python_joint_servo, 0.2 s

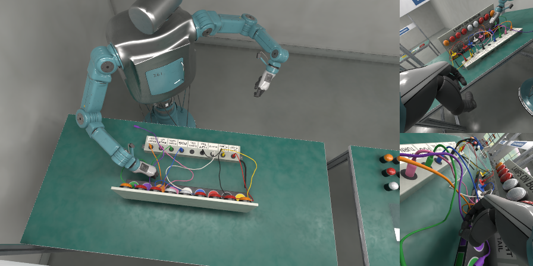R joints 18 39 -16 98 54 -63 -31, 480 -283 46, 7 -6 -100, 71 70 1, 0, tips 18 38 106, 19 51 108, 6 43 71. L joints -7 66 19 104 100 -77 -30, 371 401 189, -17 -20 -97, -77 64 0, 10, tips 18 -29 106, 18 -65 107, 6 -44 74. Torso joints 351. Base. Camera 867 -257 1293, -35 23 -91, 49 87 3
right.servo_j([0.309, 0.675, -0.278, 1.716, 0.949, -1.103, -0.538])
right.gripper.move(0.000)
right.move_thumb(0.018, 0.038, 0.106)
right.move_index(0.019, 0.051, 0.108)
right.move_middle(0.006, 0.043, 0.071)
left.servo_j([-0.115, 1.151, 0.324, 1.823, 1.741, -1.335, -0.521])
left.gripper.move(0.010)
left.move_thumb(0.018, -0.029, 0.106)
left.move_index(0.018, -0.065, 0.107)
left.move_middle(0.006, -0.044, 0.074)
torso.move(0.351)
base.move(0.000, 0.000, 0.000)

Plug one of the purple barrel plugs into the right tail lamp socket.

right.servo_j([0.261, 0.734, -0.206, 1.784, 1.016, -1.143, -0.559])
right.move_thumb(0.018, 0.044, 0.103)
right.move_index(0.020, 0.045, 0.104)
right.move_middle(0.006, 0.043, 0.069)
left.servo_j([-0.115, 1.151, 0.325, 1.824, 1.742, -1.336, -0.520])
